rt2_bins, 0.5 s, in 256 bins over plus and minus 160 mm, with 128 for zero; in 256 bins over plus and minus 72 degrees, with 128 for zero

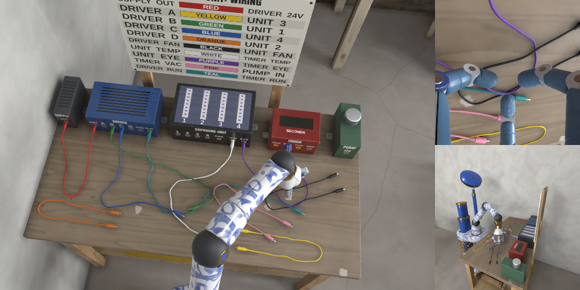R 575 -243 75, 14 -23 -96, -49 -86 13, 27, tips 0 -22 132, 19 11 133, -18 11 132. Base. Camera 46 -51 1478, 41 4 -91, 12 -99 0

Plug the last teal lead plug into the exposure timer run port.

0 92 121 122 114 121 70 206 128 128 128 128 128 128 128 128 128 128 128 128
